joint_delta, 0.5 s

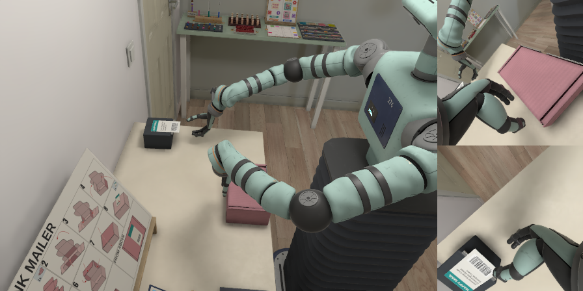R joints 46 46 -53 68 66 -53 -136, 632 -310 86, 93 8 -36, -36 2 -93, 50, tips 13 8 104, 18 71 105, 3 71 105. L joints 65 32 -69 75 110 -73 -26, 485 50 118, 1 19 -98, 6 98 19, 39, tips 13 -14 104, 17 -65 105, 3 -65 105. Torso joints 340. Base. Camera 521 780 907, 0 -77 -64, -100 -5 6

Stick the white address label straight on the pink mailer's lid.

R521467494407506547416501t500500500i500500500m500500500 L500500500501500500501501t500500500i500500500m500499500 B500500500
